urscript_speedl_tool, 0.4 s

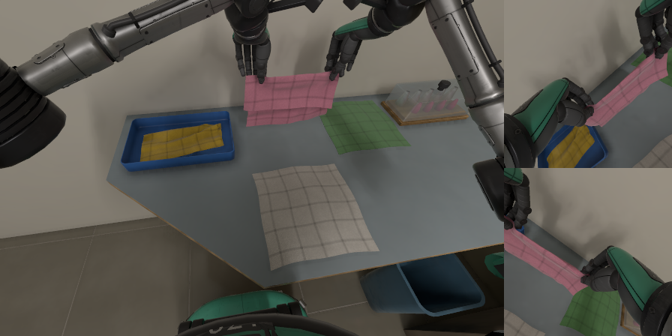R 208 258 497, -8 100 -2, -24 0 97, 0, tips 16 42 125, 25 52 126, 5 50 126, -13 47 122, -28 49 109. L 26 258 468, 8 100 0, -4 0 -100, 0, tips 16 -45 122, 20 -58 125, 4 -54 124, -12 -52 122, -28 -54 109. Base. Head -9 46. Camera 470, 1 80 60, 100 -2 0

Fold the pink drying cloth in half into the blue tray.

speedl(in_tool([0.000, 0.000, 0.000, 0.00, 0.00, 0.00]), a=5) # right
rq_move(255) # right
set_thumb([0.000, 0.000, 0.000]) # right
set_index([0.000, 0.000, 0.000]) # right
set_middle([0.000, 0.000, 0.000]) # right
set_ring([0.000, 0.000, 0.000]) # right
set_little([0.000, 0.000, 0.000]) # right
speedl(in_tool([0.000, 0.000, 0.000, 0.00, 0.00, 0.00]), a=5) # left
rq_move(254) # left
set_thumb([0.000, 0.000, 0.000]) # left
set_index([0.000, 0.000, 0.000]) # left
set_middle([0.000, 0.000, 0.000]) # left
set_ring([0.000, 0.000, 0.000]) # left
set_little([0.000, 0.000, 0.000]) # left
set_base([0.000, 0.000, 0.000])
set_head([0.00, 0.00])
